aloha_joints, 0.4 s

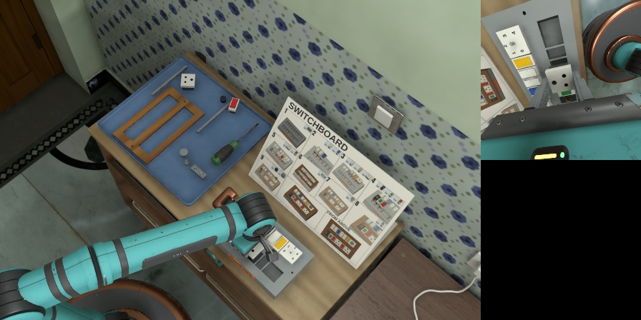R joints 31 -13 114 0 79 -111, 455 -236 95, 0 0 -100, -98 17 0, 44. Camera 33 -493 1500, 39 27 -88, 58 -82 0
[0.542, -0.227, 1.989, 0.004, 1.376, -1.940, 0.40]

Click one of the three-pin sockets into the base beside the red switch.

[0.546, -0.223, 2.004, 0.001, 1.360, -1.959, 0.31]
